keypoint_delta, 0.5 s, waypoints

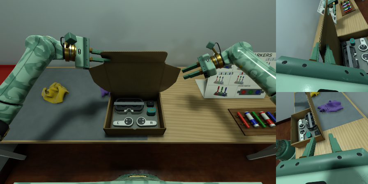R 241 371 432, -80 59 10, 12 0 99, 40. L -131 267 416, 87 37 33, 0 67 -74, 15. Base. Head 0 50. Camera 624, 0 77 64, 100 0 0

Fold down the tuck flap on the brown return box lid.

R500500501 L502551466500441557499428517 B500500500
